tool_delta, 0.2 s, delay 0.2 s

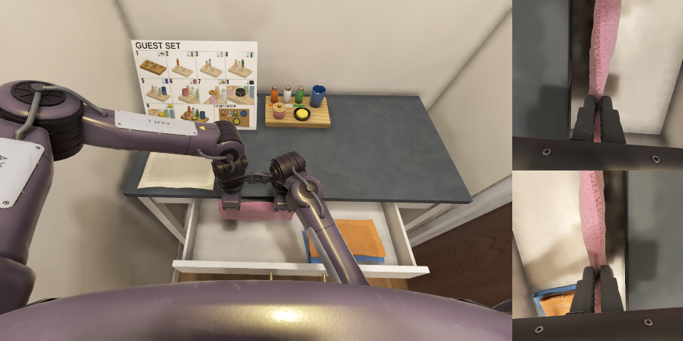R 74 669 300, 0 100 0, 2 0 100, 6. L -65 668 305, -1 100 0, -3 0 -100, 6. Base. Head 0 57. Camera 1489, 0 84 54, 100 0 0

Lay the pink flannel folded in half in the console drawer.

R495483518500500500501 L506518518500500500501 B500500500 E500500
